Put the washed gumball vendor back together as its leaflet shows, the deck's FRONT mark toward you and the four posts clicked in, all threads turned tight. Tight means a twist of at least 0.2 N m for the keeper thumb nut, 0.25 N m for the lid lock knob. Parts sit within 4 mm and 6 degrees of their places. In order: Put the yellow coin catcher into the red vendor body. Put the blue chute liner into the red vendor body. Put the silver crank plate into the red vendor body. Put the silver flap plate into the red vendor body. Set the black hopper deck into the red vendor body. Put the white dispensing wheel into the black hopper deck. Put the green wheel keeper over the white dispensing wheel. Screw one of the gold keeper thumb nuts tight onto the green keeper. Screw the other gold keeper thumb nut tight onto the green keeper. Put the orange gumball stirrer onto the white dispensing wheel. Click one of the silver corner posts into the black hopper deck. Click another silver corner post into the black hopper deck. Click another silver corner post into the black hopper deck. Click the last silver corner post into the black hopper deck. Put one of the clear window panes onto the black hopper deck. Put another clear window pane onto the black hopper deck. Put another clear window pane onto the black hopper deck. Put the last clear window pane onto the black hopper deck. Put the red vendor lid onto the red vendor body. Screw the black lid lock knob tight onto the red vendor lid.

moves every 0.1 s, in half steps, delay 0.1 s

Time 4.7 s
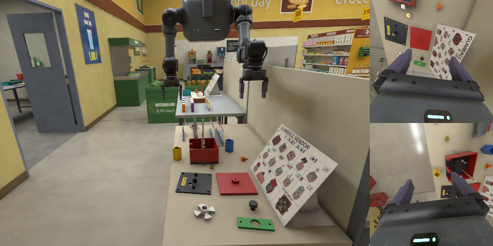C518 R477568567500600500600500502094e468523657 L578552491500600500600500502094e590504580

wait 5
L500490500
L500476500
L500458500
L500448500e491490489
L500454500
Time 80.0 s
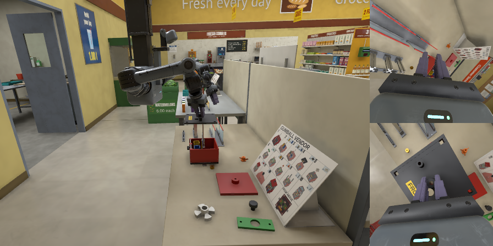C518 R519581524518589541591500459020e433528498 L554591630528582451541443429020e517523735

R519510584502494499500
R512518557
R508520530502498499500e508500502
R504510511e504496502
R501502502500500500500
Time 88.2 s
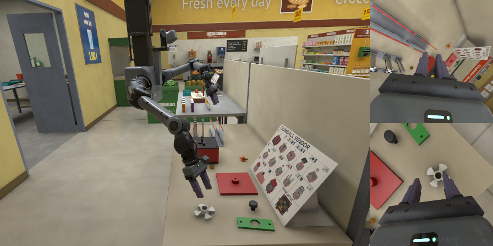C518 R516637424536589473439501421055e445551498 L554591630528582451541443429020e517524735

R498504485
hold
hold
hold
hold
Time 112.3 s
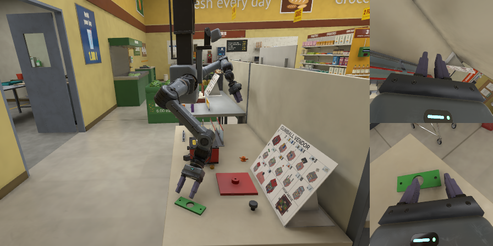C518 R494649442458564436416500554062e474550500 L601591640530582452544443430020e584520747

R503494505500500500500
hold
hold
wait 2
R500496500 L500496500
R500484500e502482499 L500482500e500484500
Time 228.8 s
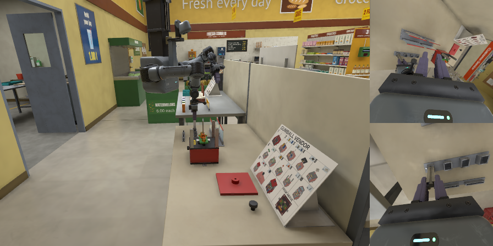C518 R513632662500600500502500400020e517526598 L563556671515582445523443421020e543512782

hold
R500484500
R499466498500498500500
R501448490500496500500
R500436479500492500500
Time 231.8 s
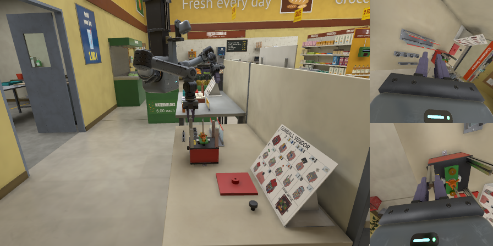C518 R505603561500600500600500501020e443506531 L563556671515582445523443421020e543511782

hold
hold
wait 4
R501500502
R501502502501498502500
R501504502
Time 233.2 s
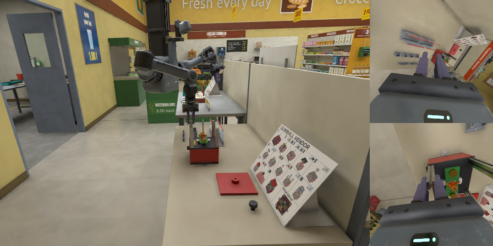C518 R505606561500600500600500502020e445508530 L563556671515582445523443421020e543511782

R500516500e502518496
R500518500e501522495
R500520500e502516496
R498522501
hold
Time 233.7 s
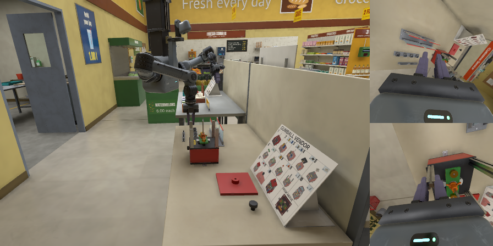C518 R505607561500600500600500502020e445510530 L563556671515582445523443421020e543511782

hold
R498512501
R498504501
R500500500
R500498500
hold
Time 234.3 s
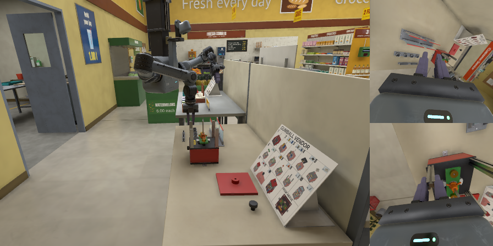C518 R505607561500600500600500502020e445511530 L563556671515582445523443421020e543512782

hold
hold
hold
R501502502500500500512
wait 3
R500502500
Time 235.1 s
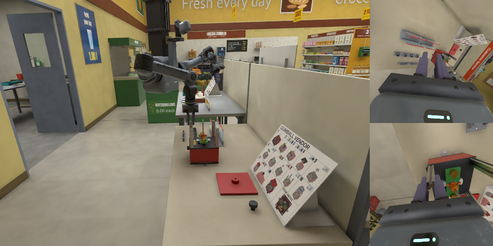C518 R505608561500600500600500502025e445511530 L563556671515582445523443421020e543511782

hold
hold
hold
R500484500
R501466502
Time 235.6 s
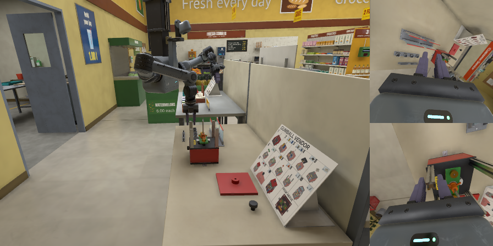C518 R505606561500600500600500502032e444510530 L563556672515582445523443421020e543511782

R510452510
R523446524500500500495
R546462543
R563488561e587470531
R569514571e600480537
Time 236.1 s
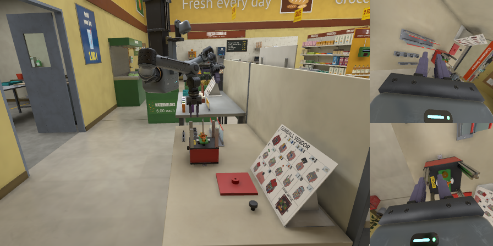C518 R514596570500600499600500502027e455503534 L563556671515582445523443421020e543511782

R569530571e602496540
R567544568
R566550566
R566554566
R566554566
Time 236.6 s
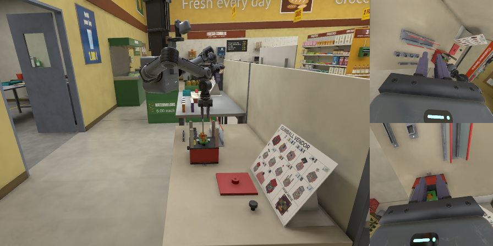C518 R531607587499600499600501502027e478505544 L563556671515582445523443421020e543511782

R564552562
R559548558
R544536544
R527522526
R512510509
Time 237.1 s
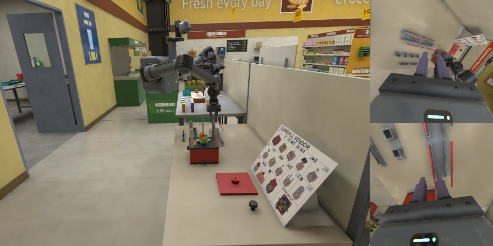C518 R546619603499600500600501502027e498514558 L563556672515582445523443421020e543511782

R503502501500500500500
hold
hold
R500500500
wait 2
R499514503
R499530505
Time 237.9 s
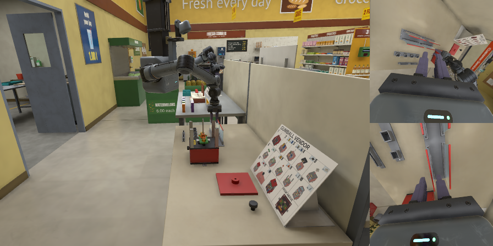C518 R547620603500600500600500502027e499515560 L563556671515582445523443421020e543511782

R500542507
R499548505500502500500
R499542503
R500528500e505510504
R500514500
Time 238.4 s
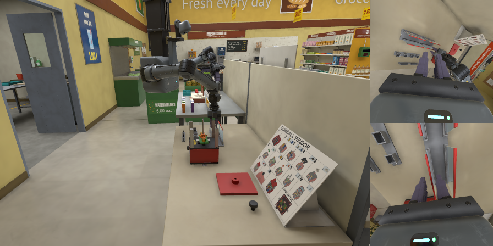C518 R547631604499600500600501501027e502522562 L563556672515582445523443421020e543511782

hold
hold
R500500500502500499474
hold
hold
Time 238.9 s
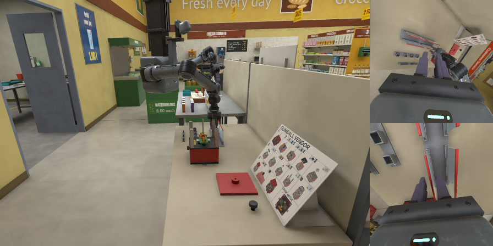C518 R547632604500600500600500501027e502522562 L563556671515582445523443421020e543512782

R500500500
hold
hold
hold
hold
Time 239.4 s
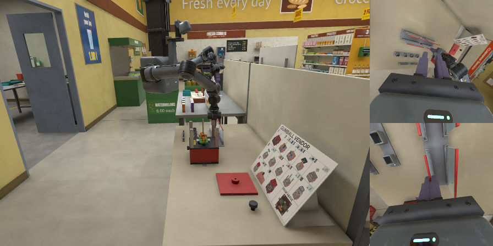C518 R547632604500600500600500501004e502522562 L563556671515582445523443421020e543512782

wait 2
R500482500
R499460498
R495434491498504501500
R487414485498510501500
R474408471500520500500
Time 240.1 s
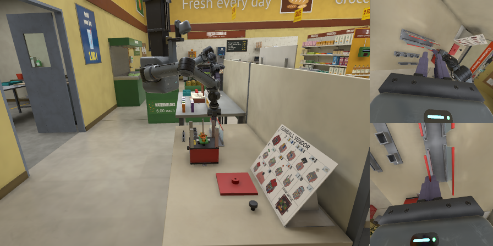C518 R546624604500600500600500500004e500517560 L563556672515582445523443421020e543512782

R463410459500528500500
R456414452501530502500
R457414449501532502500
R458414448500534500500e430454467
R460414447500534500500e425438479
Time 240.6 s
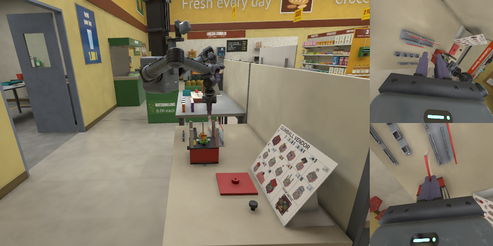C518 R536599593500600500597500475004e483504548 L563556671515582445523443421020e543512782

R462414446501534502500e424432489
R463416445501534502500e424440493
R469424442500536500500e429458493
R470434441498536501500e436464498
R474448439499536503500e445476497
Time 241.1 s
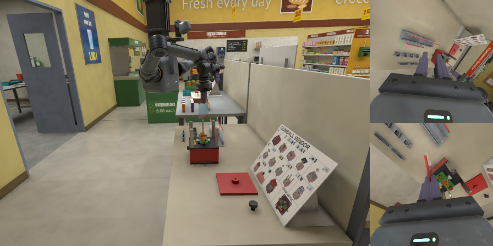C518 R525574575500600501581500441004e458487544 L563556671515582445523443421020e543512782

R479462436500536500500e454490492
R482470432500538500500e457486497
R486474432500538500500e466484501
R492476431498538501500e476496498
R494480430498538501500e484504496
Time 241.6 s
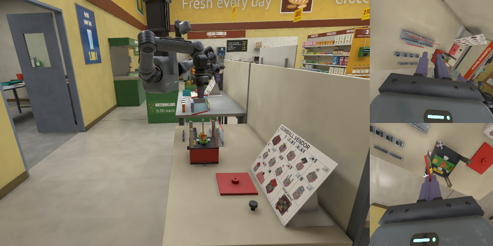C518 R520564557500600501555501416004e447484542 L563556671515582445523443421020e543512782

R497488428500536500500e490506494
R501496426500536500500
R504508426498538501500
R506522427497536499500
R507542431499534498500
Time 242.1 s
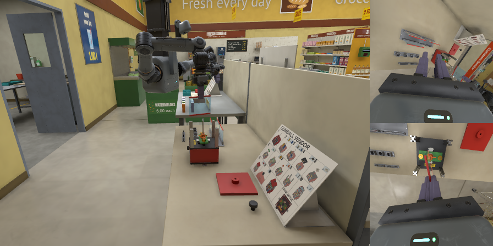C518 R520563537500600501521501402004e447487540 L563556671515582445523443421020e543512782

R507556440500530500500
R505552460500520500500
R504538479499510498500
R502520492
hold
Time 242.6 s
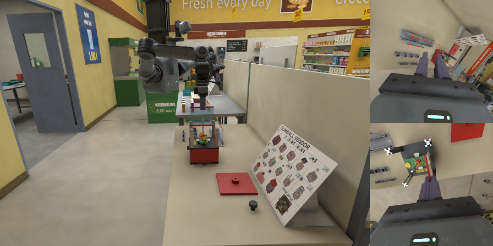C518 R521575525501600501501501400004e449493537 L563556671515582445523443421020e543511782

hold
hold
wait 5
R504500500
R510500501
R512500500498500501500
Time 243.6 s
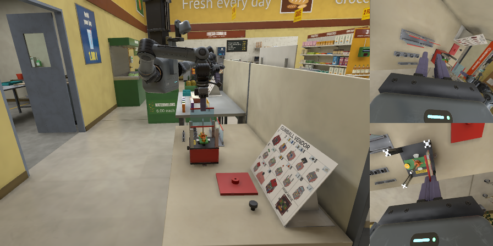C518 R522576525501600501501501400004e449494537 L563556671515582445523443421020e543511782

R512500500
R510502501
R507508500
R504512500
R502516499
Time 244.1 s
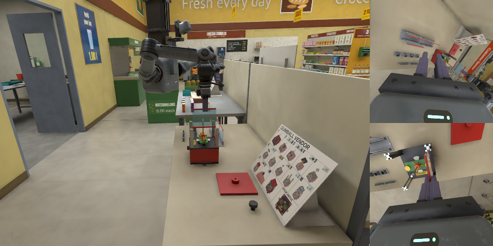C518 R525577525500600500501500400004e453494538 L563556671515582445523443421020e543511782

R500518500
R500514500
R500508500
hold
R500500500501500502500
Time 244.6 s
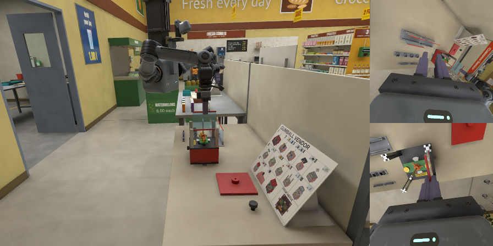C518 R525580525500600500501500400004e453495537 L563556671515582445523443421020e543511782

hold
hold
R500520500e500502500
R500542500e503514494
R498568501e503542482
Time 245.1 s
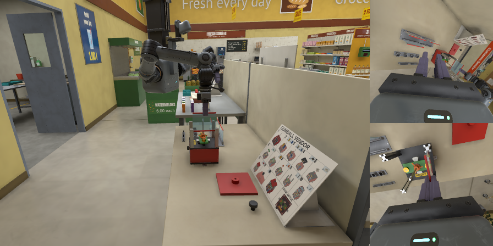C518 R525584525500600500501500400004e454495537 L563556671515582445523443421020e543512782

R500584500e504554479
R500584500e505556481
R500572500e505548485
R500550500e501536490
R500528500
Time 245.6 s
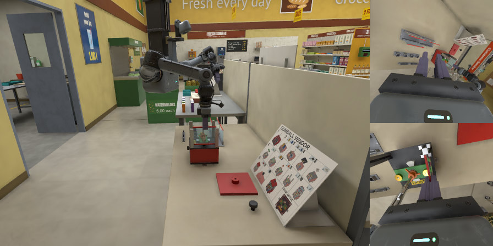C518 R525605525499600500501500400004e456510532 L563556672515582445523443421020e543512782

R500510500
R500502500
hold
hold
R500502500500500500513
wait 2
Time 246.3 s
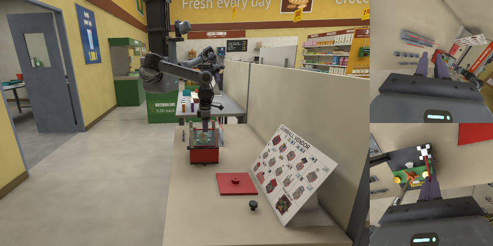C518 R525607525500600500501500400004e456511532 L563556671515582445523443421020e543512782

hold
hold
hold
R500490500
R500472500
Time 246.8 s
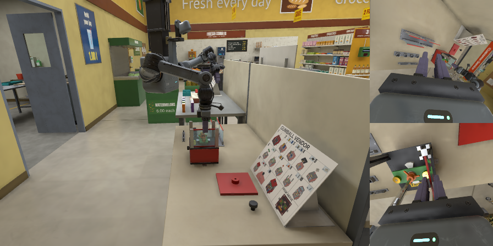C518 R525607525500600500501500400017e456511532 L563556671515582445523443421020e543512782

R504446507500504500500
R508424518500510500500
R516420532500518500500
R523436547500528500500
R528460560501534502500e527470519
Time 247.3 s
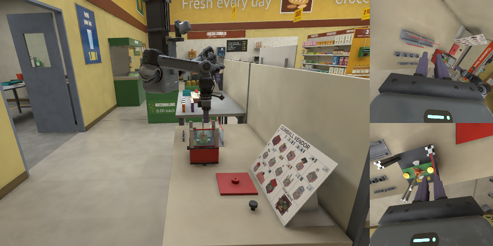C518 R527591529500600500493500400017e455505533 L563556671515582445523443421020e543512782

R529482566501536502500e534468522
R530496564500538500510e534482519
R530502564500538500500
R529508566500538500500
R529514566500538500500
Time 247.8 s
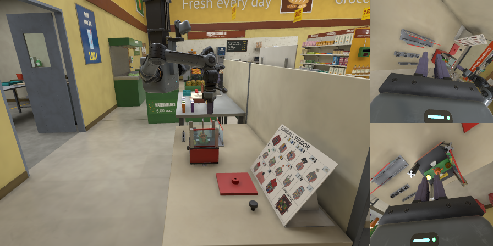C518 R535586546500600500459500409017e463500538 L563556671515582445523443421020e543512782

R531520565500536500500
R531522565500536500500e544506521
R531522565502538499500e544494528
R528524565502538499500e545496530
R528526565500538500500
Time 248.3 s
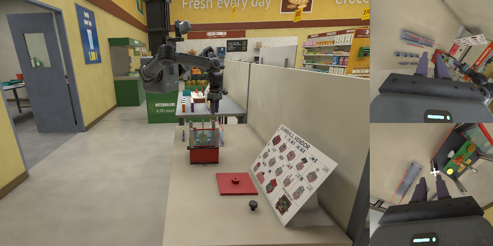C518 R543591565500600500429500429027e475501544 L563556671515582445523443421020e543512782

R531532565500538500500
R530542564500538500500
R531550565500536500500
R531554565502536499500
R529558566502538499500
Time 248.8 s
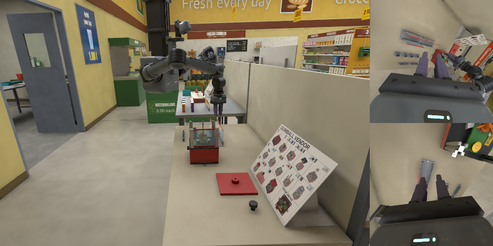C518 R551602583499600500409499459027e490507552 L563556671515582445523443421020e543511782

R528558565500538500500
R529556562500536500500
R527548554499530498500e536532539
R518536538499522498500
R509520520500512500500
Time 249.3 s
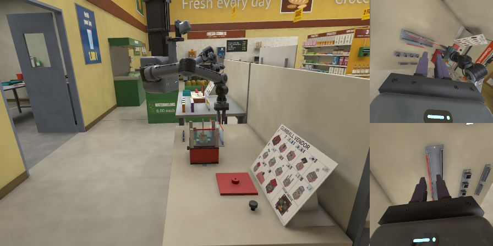C518 R559617601500600500400500492027e503519563 L563556672515582445523443421020e543511782

R505506509
R501500502
hold
hold
R500500500500502500500
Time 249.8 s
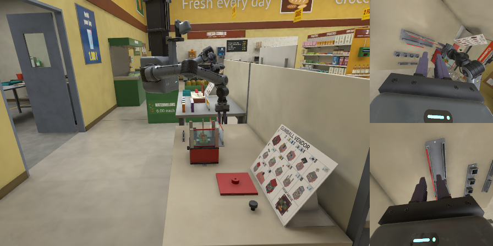C518 R561620604500600500400500498027e504521566 L563556671515582445523443421020e543512782

hold
hold
R500514500
R500530500
R500542500
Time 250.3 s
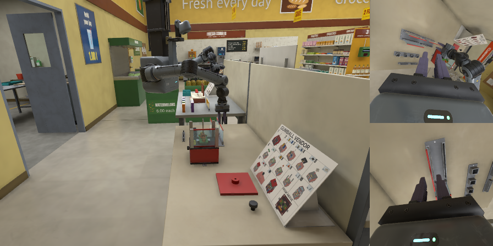C518 R561621603500600500400500499027e505522566 L563556671515582445523443421020e543512782

R502548499
R499542498
R500528500
R502514499
R500504500
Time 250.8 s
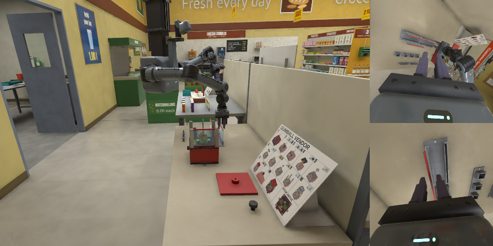C518 R561632603499600500400499499027e506529567 L563556671515582445523443421020e543512782

hold
R500498500500500500474
hold
R500500500
hold
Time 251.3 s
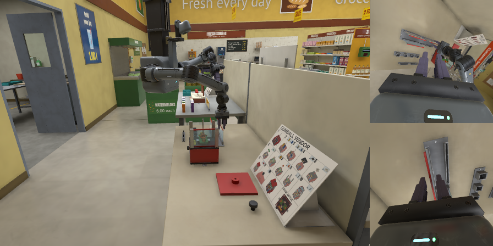C518 R561632603500600500400500499027e506529567 L563556671515582445523443421020e543512782

hold
hold
hold
hold
R500478500
R497454499
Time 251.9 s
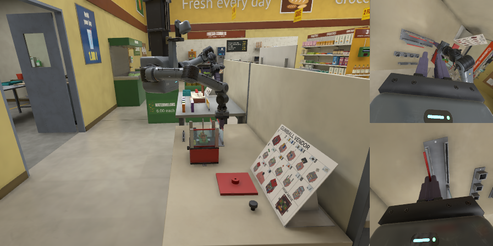C518 R561632603500600500400500499004e506529567 L563556671515582445523443421020e543512782

R487432494e485454481
R472420488e474446471
R451418480500500500500e457448453
R433426472e444442447
R423432466e438434453
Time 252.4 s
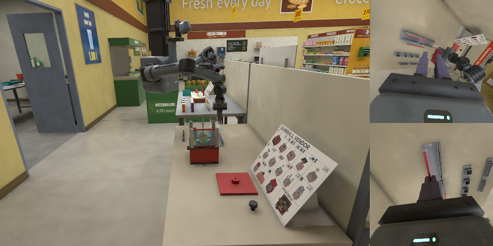C518 R552612600501600500400501499004e496514557 L563556672515582445523443421020e543512782

R422434464e431442452
R424432461e424450452
R427430457e418442462
R431432450e414446467
R434432446e410450471
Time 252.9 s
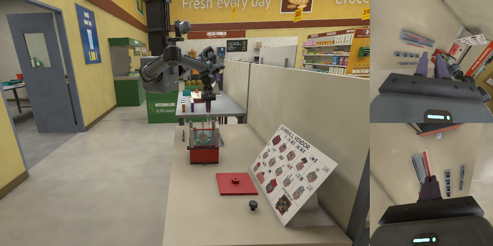C518 R531592589501600500400501499004e474498544 L563556671515582445523443421020e543512782

R441430442e406452478
R445432437e407464482
R448438431e410468488
R452448421e415480489
R456466412e424502484
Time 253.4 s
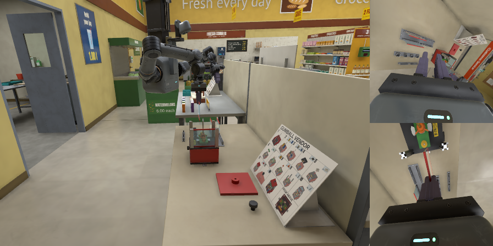C518 R517576573500600500400500499004e453490540 L563556671515582445523443421020e543512782

R458486407501498502500e432520479
R462500406e445528481
R470510413498500501500e456530484
R480518438e474524487
R489522465e489516493
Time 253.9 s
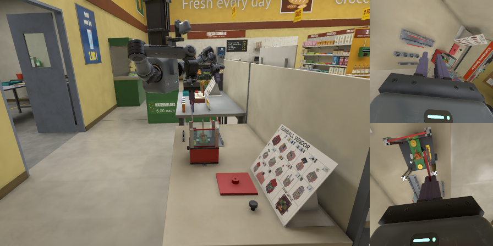C518 R506572549500600501400500498004e435495535 L563556671515582445523443421020e543512782

R496516486e498508497
R500506496e499502498
hold
hold
hold
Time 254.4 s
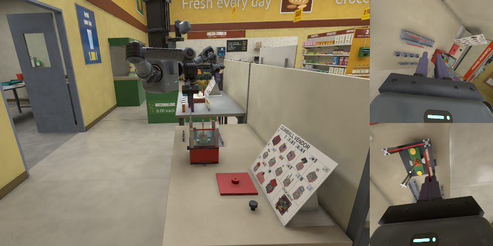C518 R505575544500600500400500498004e433497534 L563556671515582445523443421020e543511782

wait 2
R501498497
R500500496
R500500493
R500502493500502500500
R501508495
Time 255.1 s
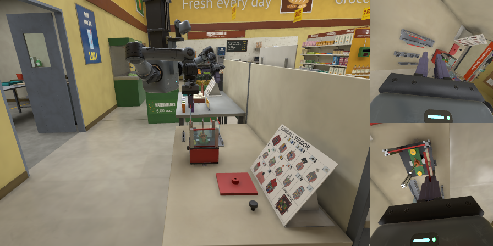C518 R505575543500600500400500498004e433497534 L563556671515582445523443421020e543511782

R501512497
R501516497
R500518500
R500514500
R500508500
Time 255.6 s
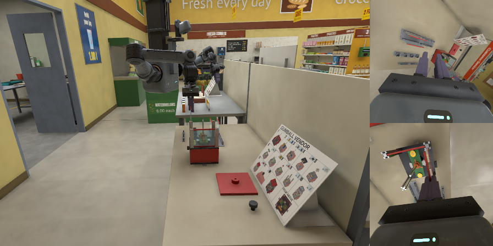C518 R505579543500600500400500499004e434499533 L563556671515582445523443421020e543511782

hold
hold
hold
R500518500
R500542500
